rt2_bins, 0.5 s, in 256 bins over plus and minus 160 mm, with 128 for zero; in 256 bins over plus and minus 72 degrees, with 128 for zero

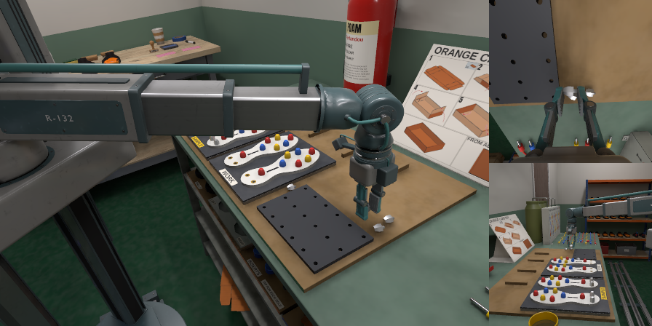R 684 327 60, 3 1 -100, 55 83 3, 23. Base. Camera 740 -208 525, -46 70 -54, 87 47 -12

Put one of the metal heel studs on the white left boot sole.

0 124 143 108 127 130 126 255 128 128 128
